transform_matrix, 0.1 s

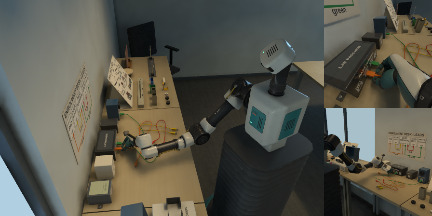R 633 -439 35, 60 -22 -77, -34 -94 0, 6, tips 15 31 124, 16 63 125, 7 43 70, -10 41 63, -21 39 57. Base. Camera 841 603 1048, -34 -75 -58, -91 42 -1
matrix: 0.723 -0.342 0.600 0.633 -0.264 -0.940 -0.218 -0.439 0.639 0.000 -0.770 0.035; gripper: 0.006; thumb: 0.015 0.031 0.124; index: 0.016 0.063 0.125; middle: 0.007 0.043 0.070; ring: -0.010 0.041 0.063; little: -0.021 0.039 0.057
base: 0.000 0.000 0.000

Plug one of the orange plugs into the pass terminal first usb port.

matrix: 0.723 -0.342 0.601 0.630 -0.263 -0.940 -0.218 -0.437 0.639 0.000 -0.769 0.047; gripper: 0.015; thumb: 0.015 0.026 0.124; index: 0.015 0.068 0.125; middle: 0.007 0.044 0.074; ring: -0.010 0.041 0.065; little: -0.021 0.039 0.059
